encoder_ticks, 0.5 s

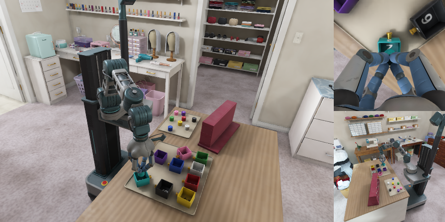R joints 90 -55 32 83 0 66 51, 423 -421 93, 0 0 -100, 6 -100 0, 10, tips 0 -13 158, 14 0 158, 0 16 157, -15 0 158. Torso joints 524. Base. Camera 765 -961 744, -35 79 -50, 90 43 5
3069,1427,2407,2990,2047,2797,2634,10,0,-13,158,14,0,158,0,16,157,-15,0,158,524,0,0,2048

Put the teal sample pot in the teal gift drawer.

3103,1383,2446,3006,2054,2738,2633,0,0,-7,154,6,0,154,0,8,153,-6,0,154,525,0,0,2048
